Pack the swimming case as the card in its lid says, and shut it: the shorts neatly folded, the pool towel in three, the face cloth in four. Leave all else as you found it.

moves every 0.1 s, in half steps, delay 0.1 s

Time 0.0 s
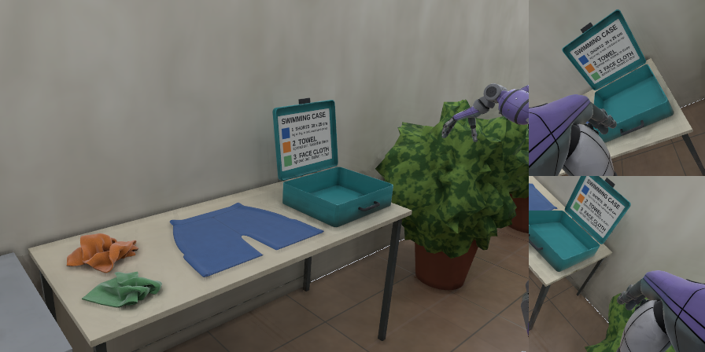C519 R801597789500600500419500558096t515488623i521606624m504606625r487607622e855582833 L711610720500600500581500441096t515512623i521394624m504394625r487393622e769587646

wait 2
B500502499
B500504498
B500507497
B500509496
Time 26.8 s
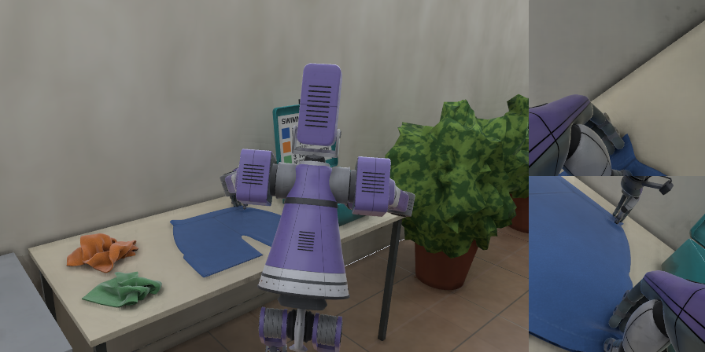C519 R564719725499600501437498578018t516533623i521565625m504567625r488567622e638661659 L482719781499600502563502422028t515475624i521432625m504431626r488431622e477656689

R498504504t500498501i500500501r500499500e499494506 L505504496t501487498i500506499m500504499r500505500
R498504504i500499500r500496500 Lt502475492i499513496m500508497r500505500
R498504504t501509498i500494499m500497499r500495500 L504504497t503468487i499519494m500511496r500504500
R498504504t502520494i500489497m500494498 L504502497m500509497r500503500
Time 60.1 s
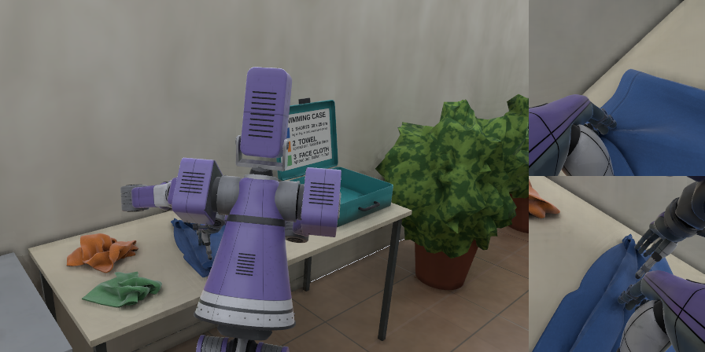C519 R452714656499600501461499592096t515488623i521606624m504606625r487607622e538675628 L435714707499600501539502408096t515512623i521395624m504394626r487393622e395649628

R500514500 L502512501
R500512500 L502514501
R500508500
hold
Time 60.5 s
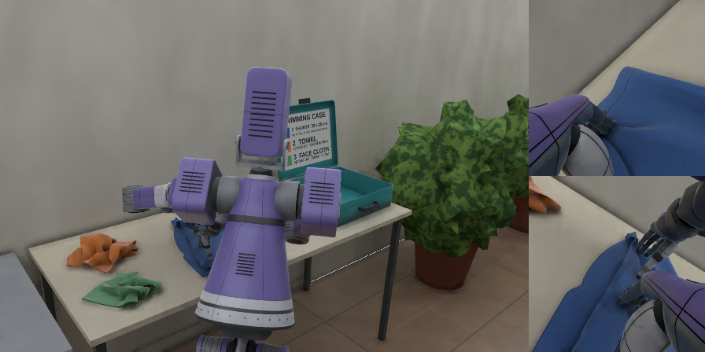C519 R452717657499600501461498592096t515488623i521606624m504606625r487607622e538676627 L435717707499600502539502408096t515512623i521395624m504394626r487393622e395650628

hold
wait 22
R496500495 L495500497
R490502493 L488500492
R488502489500498500500 L486502488
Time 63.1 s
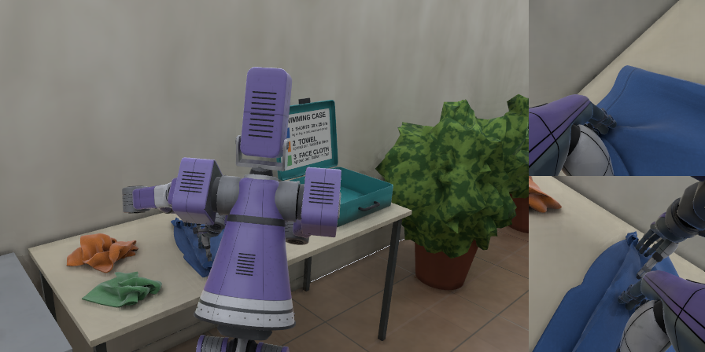C519 R452717656499600501461498592096t515488623i521606624m504606625r487607622e537676627 L435717707499600502539502408096t515512623i521395624m504394625r487393622e395650628

R488500489 L486502488
R488500489500496500500 L488500489
R488500489500496500500 L487500491
R488500489500496500500 L485500490
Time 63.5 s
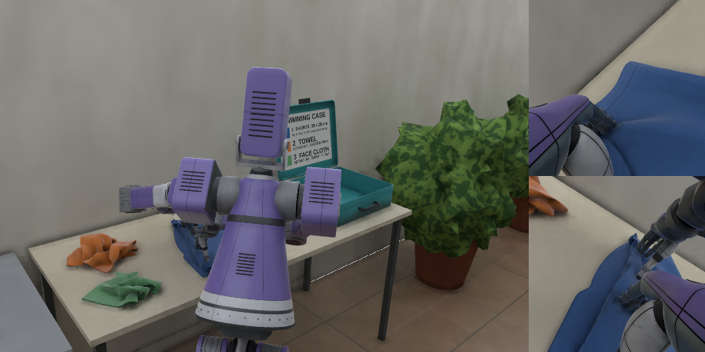C519 R449717654499600501460498591096t515488623i521606624m504606625r487607622e535676626 L432717704499600502539502408096t515512623i521395624m504394625r487393622e393649626

R487500491500496500500 L486500488
R485500490500496500500 L486500488
R486500488500496500500 L488500489
R488500489500496500500 L488500489
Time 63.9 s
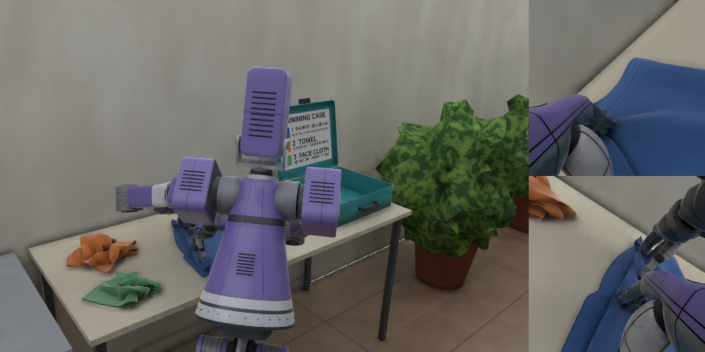C519 R446717652499600501457499590096t515488623i521606624m504606625r487607622e533676626 L429717702499600502539502408096t515512623i521395624m504394625r487393622e391647623

R489500490500496500500 L487500491
R492500494 L492500494
hold
hold
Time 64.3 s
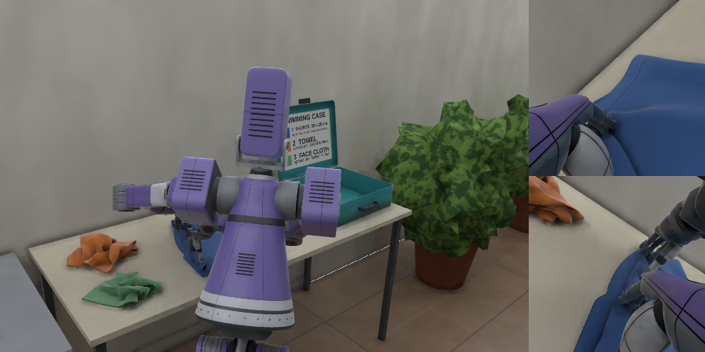C519 R444717650499600501455499589096t515488623i521606624m504606625r487607622e531676625 L427717700499600502539502408096t515512623i521395624m504394625r487393622e389646621

hold
hold
hold
hold
Rm499500500
hold
hold
hold
Rm501500500
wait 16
R496502495500498500500 L494502495
R490500493500496500500 L487500491
R488500489500494500500m500500499 L486500488
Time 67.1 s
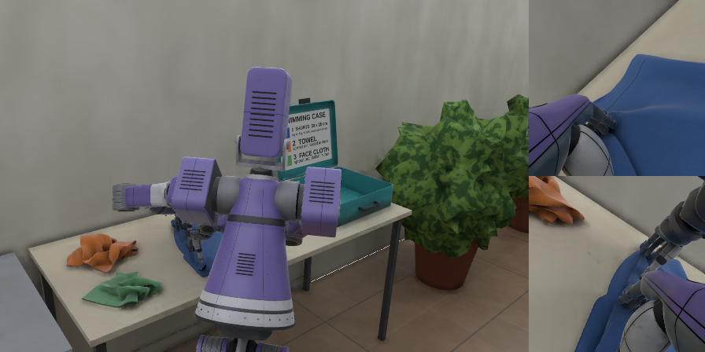C519 R444717650499600501454498589096t515488623i521606624m504606625r487607622e531676625 L426717700499600502539502408096t515512623i521395624m504394625r487393622e389646621

R488500489500494500500e492494503 L486500488
R489502490500496500500 L486500488
R488500492500496500500 L486500488
R487500491500494500500m501500501 L486500488
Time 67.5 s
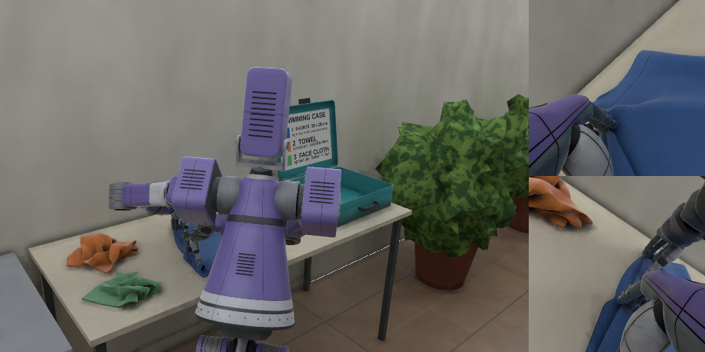C519 R441717648499600502451498587096t515488623i521606624m504607624r487607622e530675625 L423717697499600502539502408096t515512623i521395624m504394625r487393622e387644618

R487500491500494500500e492508489 L485500490
R489500490500494500500m500500501e492514485 L488500489
R489500490500496500500e491512486 L486500488
R489500490500496500500e493506492 L486500488
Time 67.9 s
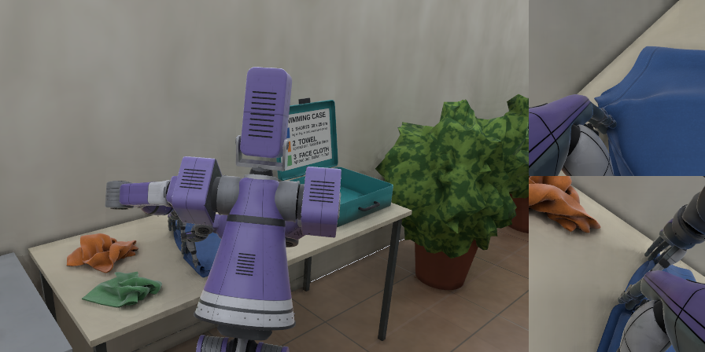C519 R438717646499600501447498585096t515488623i521606624m505607625r487607622e528677623 L420717695500600502539502408096t515512623i521395624m504394625r487393622e386642616

R489502490500494500500 L486500488
R488500492500494500500 L485500490
R488500492500496500500 L487500491
R488500489500496500500 L486500488
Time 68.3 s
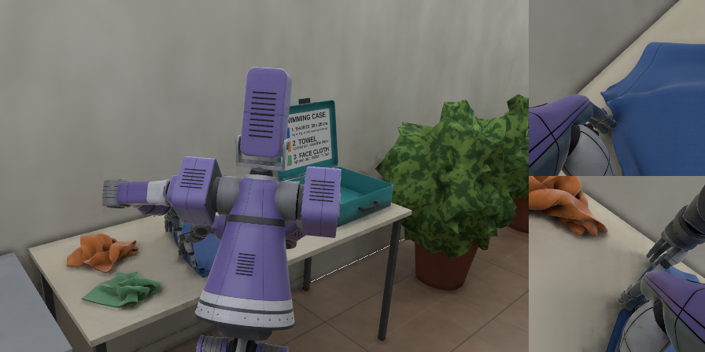C519 R436717644499600502444498583096t515488623i521606624m504607625r487607622e526677622 L417717692499600502539502408096t515512623i521395624m504394625r487393622e384639613

R489500490500494500500 L486500488
R488500492500494500500 L486500488
R488496492500494500500 L488496489
R492480494498490499500 L489482490
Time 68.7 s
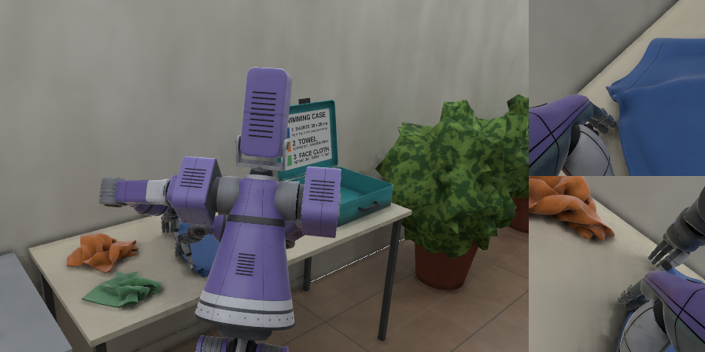C519 R434717642499600502441498581096t515488623i521606624m504607625r487607622e524677621 L414717690499600502539502408096t515512623i521395624m504394625r487393622e383637611

R496462498498486499500 L490464493
R500454500498484499500 L490454493
R504454502498484499500e510470530 L491454495
R516454513498486499500e520466535 L494454508500498500500
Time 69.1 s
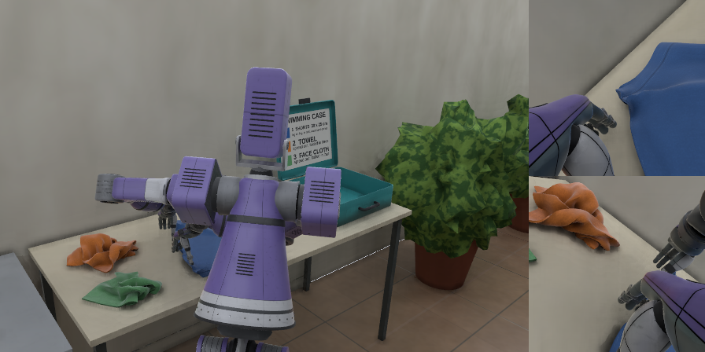C519 R432711641500600501434499575096t515488623i521606624m504607626r487607622e524674624 L412711688499600502539502408096t515512623i521395624m504394625r487393622e381632608

R529454526500490500500e532472534 L496454521498496499500
R536456530500492500500e538464540 L499456529498494499500
R536454530500490500500e542446549 L499454529498494499500
R536452530498490499500e544432550 L499452529500494500500
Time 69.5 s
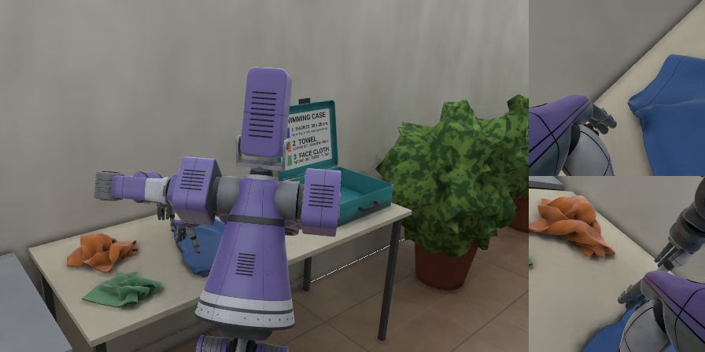C519 R438701645500600500428500569096t515488623i521606624m504607626r487607622e530667632 L411701691500600501541501409096t515512623i521395624m504394625r487393622e381630608

R536454530498490499500e546426546 L499452529500494500500
R536452530500492500500e546432537 L498454530500494500500
R536454530500492500500e544438529 L497456528
R536454530498490499500e544438525 L499454529498496499500
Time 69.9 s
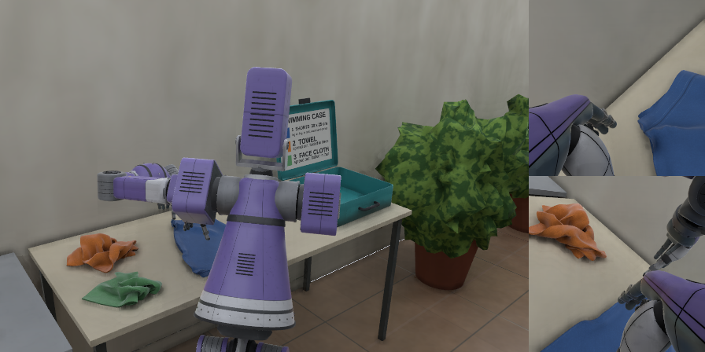C519 R445691651500600501423500564096t515488623i521606624m504607626r487607622e540653641 L410691698500600501545501411096t515512623i521395624m504394625r487393622e382631611

R534456526498490499500e540442518 L498456526497494501500
R520474517e524464510 L499474515
Re509484505 L499490506
R500500500500500500500
